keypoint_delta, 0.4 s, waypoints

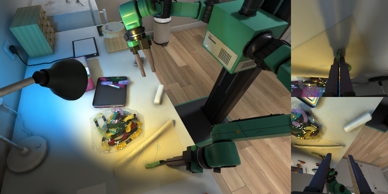R 5 444 490, 28 87 -41, 83 0 56, 40. L 86 643 178, -63 77 12, -19 0 -98, 2. Camera 659, -1 78 62, 100 2 0

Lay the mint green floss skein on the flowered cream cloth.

R500500500500500499500500499 L500501501494501460508501538
